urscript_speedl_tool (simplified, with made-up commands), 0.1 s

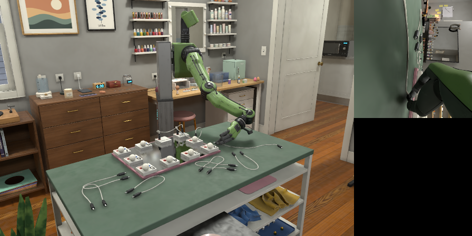R 209 559 1378, -83 55 8, -15 -9 -98, 0, tips 13 37 124, 16 59 125, 7 44 65, -10 42 58. Base. Camera 1415, -1 29 96, 100 2 0

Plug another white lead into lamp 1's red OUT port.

speedl(in_tool([0.005, -0.006, -0.002, 0.00, 0.00, 0.00]), a=5)
rq_move(255)
set_thumb([0.000, -0.020, 0.010])
set_index([0.000, 0.030, 0.010])
set_middle([0.000, 0.000, 0.000])
set_ring([0.000, 0.000, 0.000])
set_base([0.000, 0.000, 0.00])
